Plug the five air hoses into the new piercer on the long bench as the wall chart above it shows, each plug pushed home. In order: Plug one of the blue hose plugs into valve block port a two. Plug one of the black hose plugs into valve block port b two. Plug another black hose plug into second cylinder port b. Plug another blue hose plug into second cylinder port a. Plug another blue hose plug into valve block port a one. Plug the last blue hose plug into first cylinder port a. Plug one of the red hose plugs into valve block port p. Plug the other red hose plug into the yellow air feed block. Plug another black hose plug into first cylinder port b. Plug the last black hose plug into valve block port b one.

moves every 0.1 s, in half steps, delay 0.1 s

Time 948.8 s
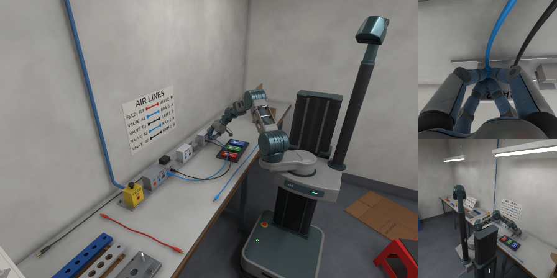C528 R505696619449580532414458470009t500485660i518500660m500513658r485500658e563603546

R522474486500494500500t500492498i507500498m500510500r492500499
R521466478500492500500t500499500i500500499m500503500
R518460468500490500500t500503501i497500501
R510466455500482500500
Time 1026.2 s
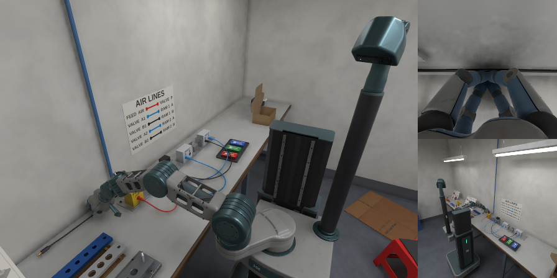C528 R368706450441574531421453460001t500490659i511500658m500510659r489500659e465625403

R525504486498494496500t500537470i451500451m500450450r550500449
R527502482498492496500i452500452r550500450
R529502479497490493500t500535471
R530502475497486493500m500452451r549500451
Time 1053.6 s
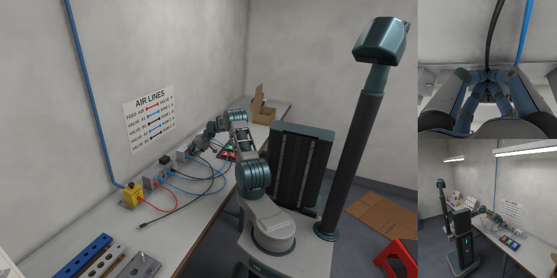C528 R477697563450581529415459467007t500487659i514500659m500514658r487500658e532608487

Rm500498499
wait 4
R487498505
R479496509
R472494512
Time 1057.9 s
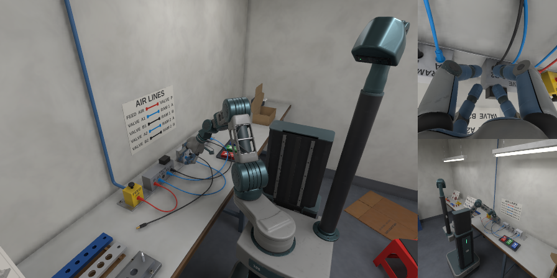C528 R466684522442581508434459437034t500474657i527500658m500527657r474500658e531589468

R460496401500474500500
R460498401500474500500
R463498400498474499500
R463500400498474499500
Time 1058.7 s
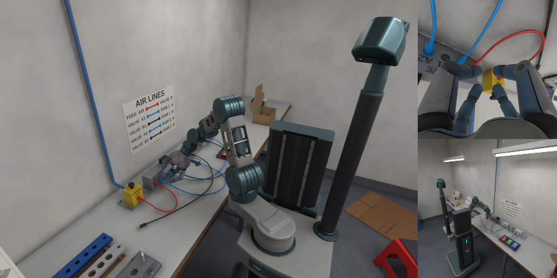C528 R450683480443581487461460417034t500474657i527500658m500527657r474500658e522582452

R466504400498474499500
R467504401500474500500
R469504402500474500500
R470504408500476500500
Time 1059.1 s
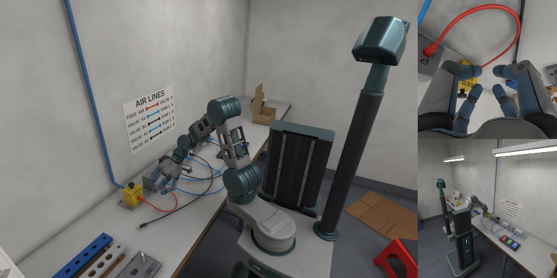C528 R443684458447582476478460411034t500474657i527500658m500527657r474500658e517581446

R474504418499480502500
R478504428499482502500
R479502439500484500500
R484502447500486500500
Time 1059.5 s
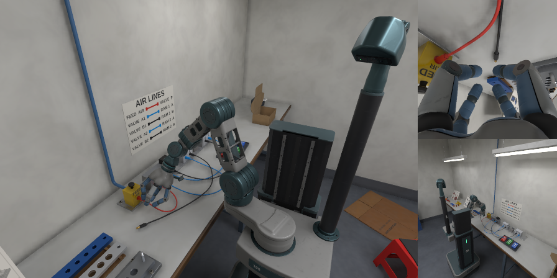C528 R437685440451581468492459409034t500474657i527500658m500527657r474500658e511581440

R487502456498488499500
R489502468498492499500
R493500483500496500500
hold
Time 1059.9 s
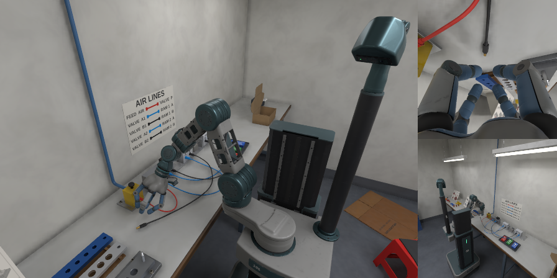C528 R434685431455582464499459409034t500474657i527500658m500527657r474500658e508581437

hold
hold
R497518500
R494538498500498500500
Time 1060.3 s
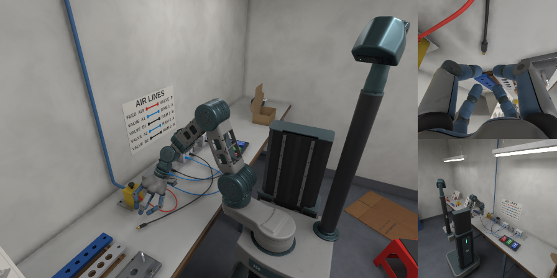C528 R434685430455581464500459409034t500474657i527500658m500527657r474500658e507581436

R488556499
R488564499500498500500
R491560499500498500500
R494552498
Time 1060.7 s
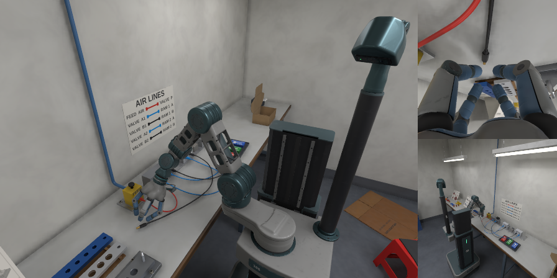C528 R432696429456582463501459409034t500474657i527500658m500527657r474500658e499586441

R498540499
R500528500
R499514502
hold
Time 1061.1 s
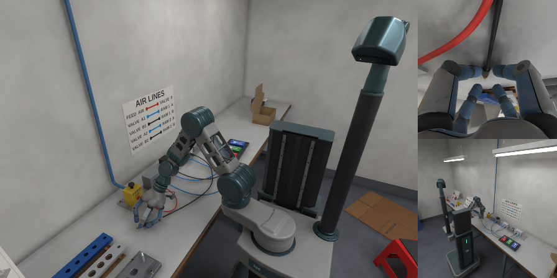C528 R431705429456581462502459409034t500474657i527500658m500527657r474500658e493591444

hold
Rt500504501i496500501m500496501r506500500
hold
Rt500504500i496500500m500496500r506500499
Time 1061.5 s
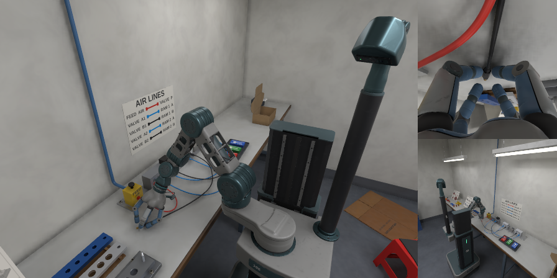C528 R431705429456581463502459409029t500477657i523500657m500525658r476500658e493592444

Rt500505500i495500500m500494500r506500500
Rt500505500i495500500m500494500r505500500
Rt500506500i495500500m500495500r505500500
Rt500507500i494500500m500494500r506500500
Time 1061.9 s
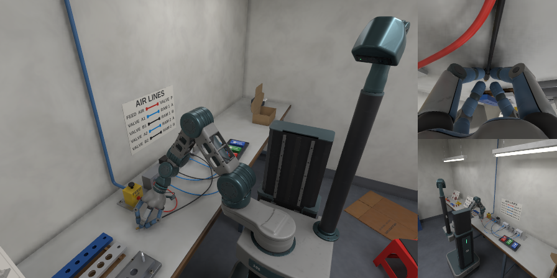C528 R431706429456582463502459409019t500481658i520500658m500519658r483500658e493592444

Rt500508499i492500499m500494500r505500500
Rt500509499i491500499m500494500r505500500
Rt500510498i490500498m500494500r506500500
Rt500511497i489500497m500494499
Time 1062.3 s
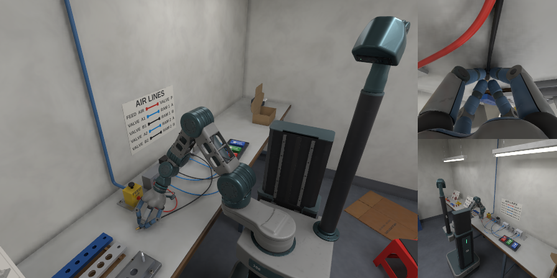C528 R431705430456582463502459409010t500483661i519500661m500513658r488500658e493592444

Ri487500496m500493499r506500499
Rt500514493i482500492m500489494r511500494
Rt500528483i462500475m500469478r531500478
Rt500539472i447500455m500455459r545500459
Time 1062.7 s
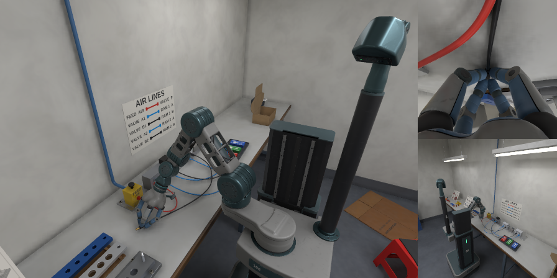C528 R431705430456582463502459409005t500486660i518500661m500510658r491500658e493591444

Rt500540468i444500447m500452452r548500451
Ri447500450m500453453r547500452
hold
Ri448500450
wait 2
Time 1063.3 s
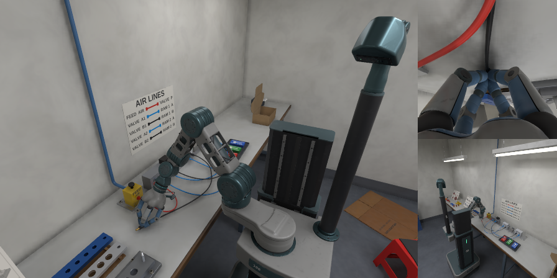C528 R431705429456581463502459409001t500488659i514500659m500508657r493500657e493592444

R501492498
R501478498500504500500
R503456500500506500500
R506438502500510500500
R512434504500518500500
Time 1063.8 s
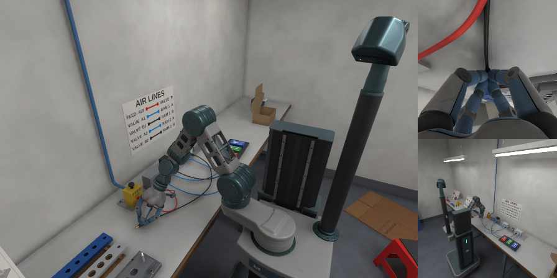C528 R432701429455582464500459409001t500488659i514500659m500508657r493500657e497588442

R521438508500524500500
R529450511500530500500
R536462515500534500500
R538472522498536499500
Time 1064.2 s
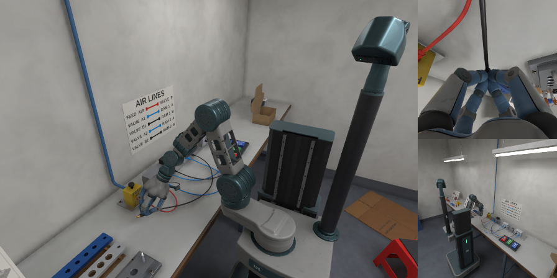C528 R436688431449582472484459410001t500488659i514500659m500508657r493500657e509580433

R536476528498536499500
R531482536500534500500
R525486537500528500500e542494488
R523488541500526500500e549498510
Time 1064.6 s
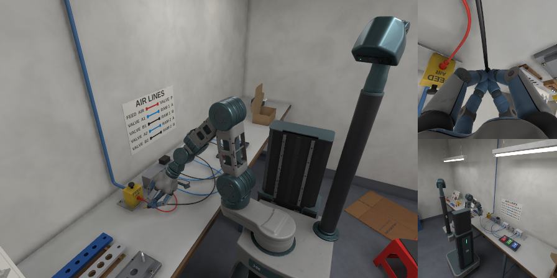C528 R443682437444581486461459417001t500488659i514500659m500508657r493500657e521576425

R524488553500530500500t500539469i448500451m500454454r546500453e547498516
R522490567501534498500t500537473i451500457m500457460r543500460e537498517
R515494576501536498500t500535475i453500460m500458463r542500463e520500514
R510498586500538500500t500538471i450500454m500455457r545500457
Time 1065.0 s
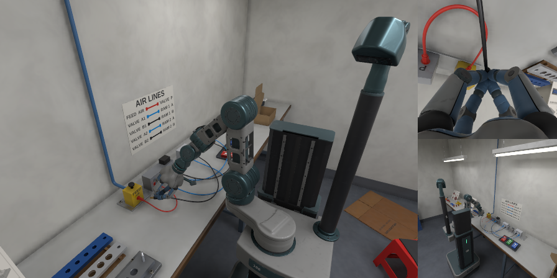C528 R448680449442581499444459428001t500488659i514500659m500509657r493500657e530575428

R507504593500538500500t500536474i452500459m500457462r543500461
R504506598500536500500t500531479i458500468m500463470r537500470
R502508602500534500500t500526484i465500476m500470478r530500478
R501510599501532498500t500524487i468500480m500473482r527500482
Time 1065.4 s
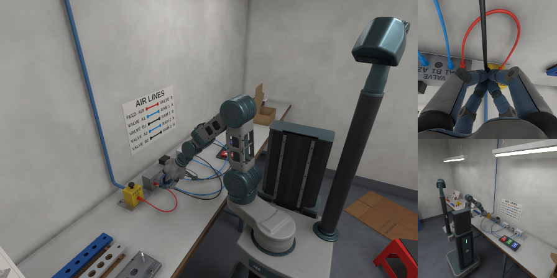C528 R449680469444582514427459446002t500488659i514500659m500509657r492500657e528576432

R500510590503530500500t500528483i463500474m500468477r532500476
R499508578502526501500t500531479i458500468m500464471r537500470
R499506560502520501500t500534476i454500463m500460466r541500465
R498504540500514500500t500536474i452500460m500458463r542500462
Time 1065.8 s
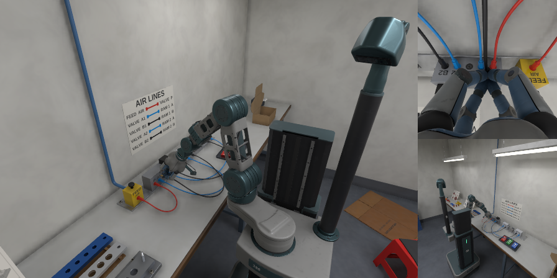C528 R450682488448582526417459463002t500488660i515500659m500509658r492500658e522578439

R499502519t500533477i456500465m500461468r539500467
Rt500528482i463500474m500468476r532500476
R500500500t500523486i469500480m500474482r526500482
hold
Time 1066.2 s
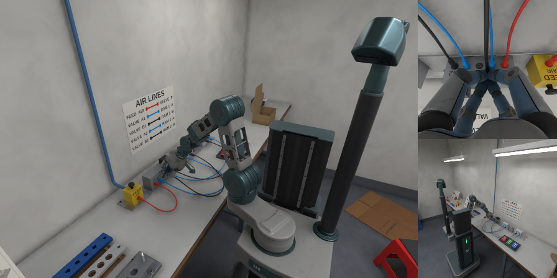C528 R450683494450582529415459468002t500488660i515500660m500509658r492500658e520579441

Rt500522487m500502498r498500498
Rm500509500r491500500
Rr491500500
hold
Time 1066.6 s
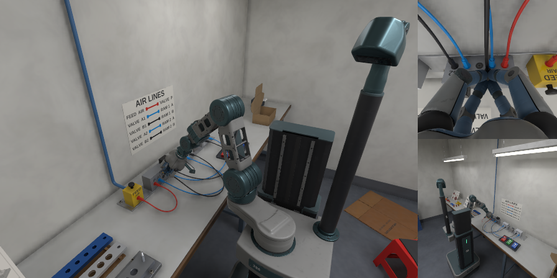C528 R449683494450582529415459468006t500488660i515500660m500513657r489500657e520579441

hold
hold
hold
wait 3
R504520512500502500500
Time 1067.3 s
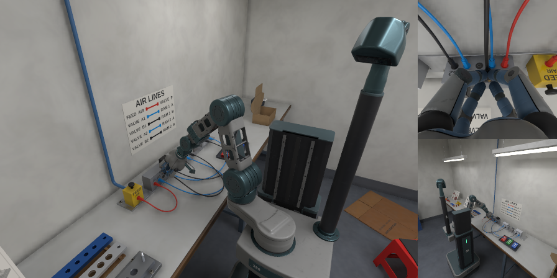C528 R449683494450582529415459468011t500488660i515500660m500518658r482500658e520579441

R505542523501504498500
R505554531500504497500
R502552528500504497500
R495538524
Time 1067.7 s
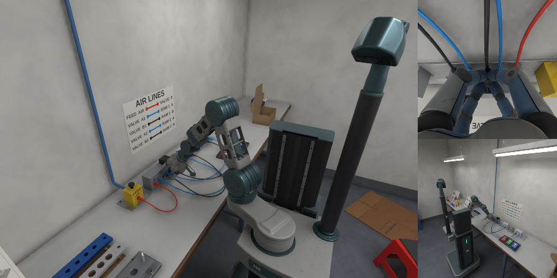C528 R450692499452582530413460470011t500488660i515500660m500518658r482500658e516582447

R487524518500502500500
R484510513
R484502508
R487498505
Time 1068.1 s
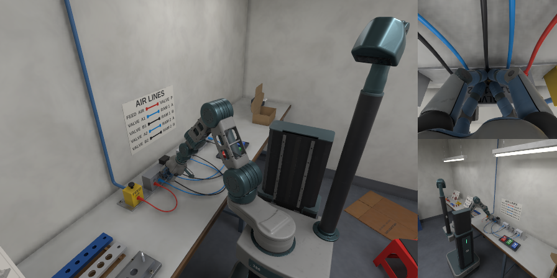C528 R448697502452583530413460471011t500488660i515500660m500518658r482500658e511586452

R489498505
R488498506
R485498507
hold
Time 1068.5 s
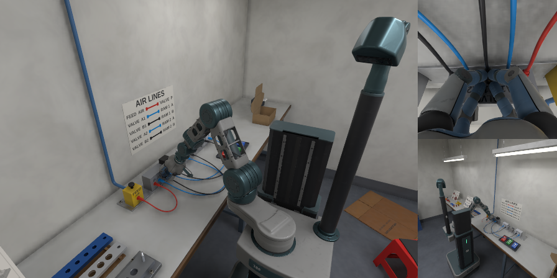C528 R446696503453583530413461471011t500488660i515500660m500518658r482500658e510587452

hold
R493498503
hold
Rm500491500r508500500
hold
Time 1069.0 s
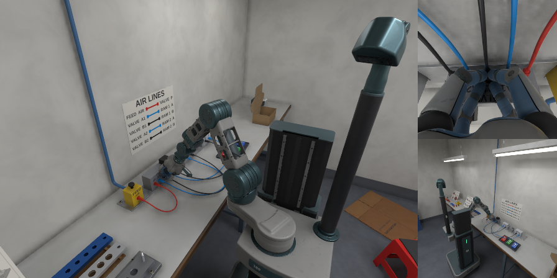C528 R446696503453583530413461471011t500488660i515500660m500518658r482500658e510587453

hold
hold
Rm500498499
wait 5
R485498507
R478496511
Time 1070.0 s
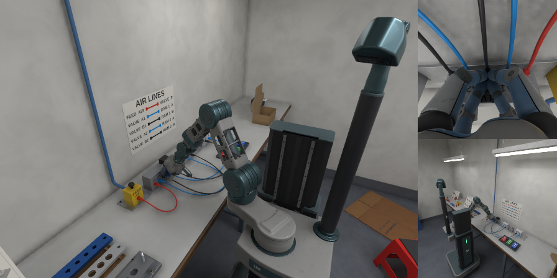C528 R446696503453583530413461471005t500488660i515500660m500511658r488500659e510587453

R471494514
R467494516
R467496516
R470494515
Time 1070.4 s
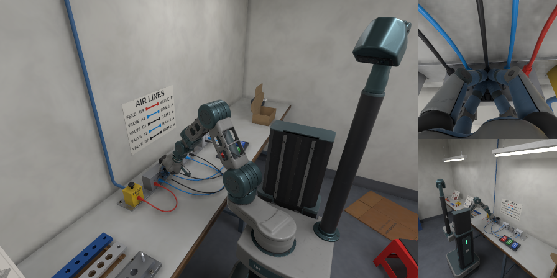C528 R444696504454584529412462472004t500487660i515500660m500510658r488500659e508588453

R468494517m500498499
Rm500498499r504500498
Rm500498499r506500497
R470496515r507500496
Rm500499500r506500497
